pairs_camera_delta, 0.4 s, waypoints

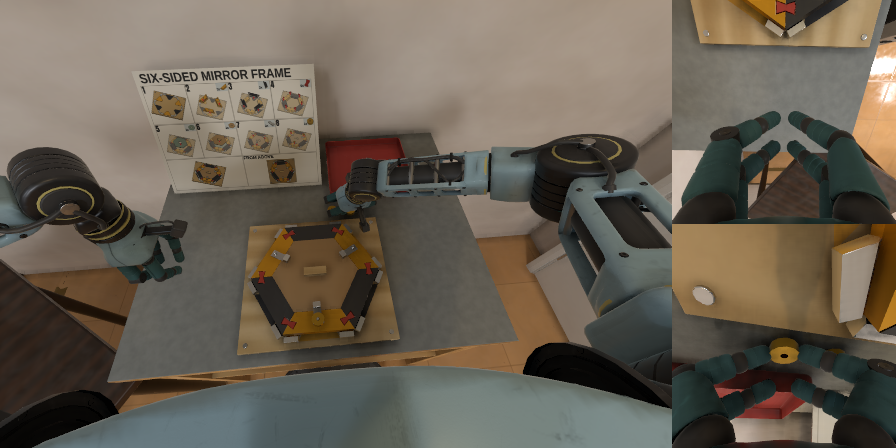R 32 -53 722, -13 14 98, -95 25 -16, 21, tips 18 -18 108, 19 19 108, -19 14 107, -19 -16 106. L -314 74 481, 0 53 85, 10 85 -52, 7, tips 19 12 131, 19 -11 131, -19 -12 131, -19 11 131. Base. Head -5 58. Camera 588, 0 -53 -85

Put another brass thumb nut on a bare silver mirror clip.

R: position x=-1 y=-15 z=-39 rotation rx=-1.0 ry=-1.4 rz=-5.1 grip=-15 thumb thumb_x=+0 thumb_y=+4 thumb_z=-2 index index_x=+0 index_y=-7 index_z=-3 middle middle_x=+0 middle_y=-3 middle_z=-1 ring ring_x=+0 ring_y=+3 ring_z=-1 | L: position x=+0 y=+0 z=+0 grip=+1 index index_x=+0 index_y=+0 index_z=+0 middle middle_x=+0 middle_y=+0 middle_z=+0 ring ring_x=+0 ring_y=+0 ring_z=+0 | base forward=+0 left=+0 turn_left=+0.0
